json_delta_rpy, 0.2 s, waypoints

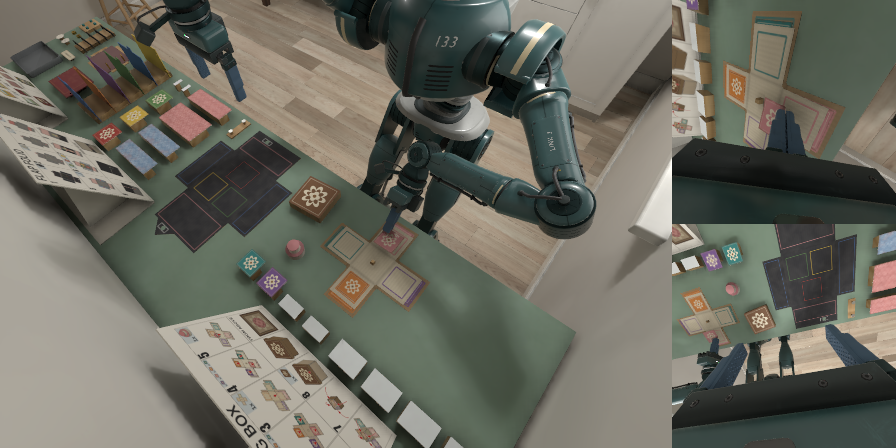R 499 -224 1219, 0 0 -100, 0 -100 0, 110. L 388 139 872, 59 1 -81, -81 -2 -59, 0. Base. Camera 753 365 1643, -32 -38 -87, -67 74 -8

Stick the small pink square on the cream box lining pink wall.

{"right": {"position": {"x": -0.1, "y": -0.3, "z": 0.2}}, "left": {"position": {"x": -1.8, "y": -0.4, "z": -1.1}, "rotation": {"roll": 0.0, "pitch": 0.6, "yaw": 0.0}}}
